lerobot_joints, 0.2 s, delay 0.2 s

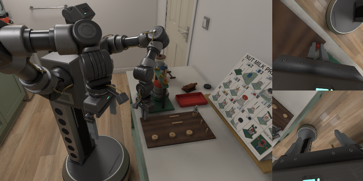R joints -17 142 34 108 -76 48 139, 423 -387 344, 0 0 -100, 0 -100 0, 110. L joints 109 -3 -119 109 -56 9 -101, 425 12 27, 0 0 -100, -86 51 0, 14. Torso joints 642. Base. Camera 686 -755 768, -31 76 -56, 93 36 -2
{"right_j1.pos": -16.8, "right_j2.pos": 142.4, "right_j3.pos": 34.0, "right_j4.pos": 108.5, "right_j5.pos": -76.3, "right_j6.pos": 48.3, "right_j7.pos": 138.8, "right_grip.pos": 100, "left_j1.pos": 108.8, "left_j2.pos": -2.5, "left_j3.pos": -118.9, "left_j4.pos": 109.3, "left_j5.pos": -56.0, "left_j6.pos": 8.5, "left_j7.pos": -100.9, "left_grip.pos": 13, "t1.pos": 642.2, "forward.pos": 0.0, "left.pos": 0.0, "turn_left.pos": 0.0}

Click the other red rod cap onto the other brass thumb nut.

{"right_j1.pos": -16.8, "right_j2.pos": 142.4, "right_j3.pos": 34.0, "right_j4.pos": 108.5, "right_j5.pos": -76.3, "right_j6.pos": 48.3, "right_j7.pos": 138.9, "right_grip.pos": 100, "left_j1.pos": 118.9, "left_j2.pos": 6.0, "left_j3.pos": -115.8, "left_j4.pos": 117.6, "left_j5.pos": -57.5, "left_j6.pos": 15.6, "left_j7.pos": -100.5, "left_grip.pos": 0, "t1.pos": 642.5, "forward.pos": 0.0, "left.pos": 0.0, "turn_left.pos": 0.0}
